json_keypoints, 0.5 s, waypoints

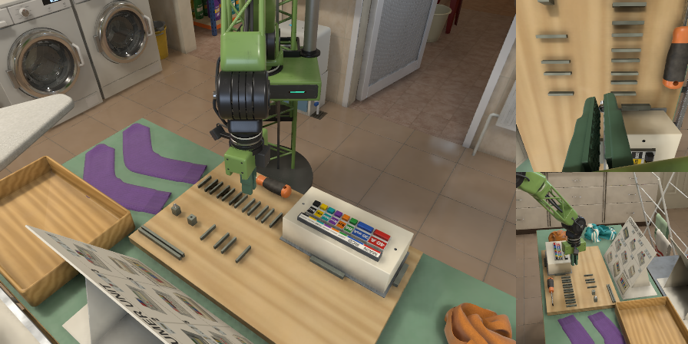R 831 4 132, 0 0 -100, -93 35 0, 7. Base. Camera 1437 63 720, -75 -5 -66, -4 100 -3
{"arm": {"points": [830.9, 3.8, 252.4, 843.9, -1.2, 132.4, 818.2, 8.5, 132.3]}, "base": [0.0, 0.0, 0.000]}

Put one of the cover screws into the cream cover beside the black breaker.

{"arm": {"points": [833.1, 68.9, 252.1, 842.7, 72.3, 132.1, 823.9, 65.1, 132.1]}, "base": [0.1, 0.1, 0.000]}
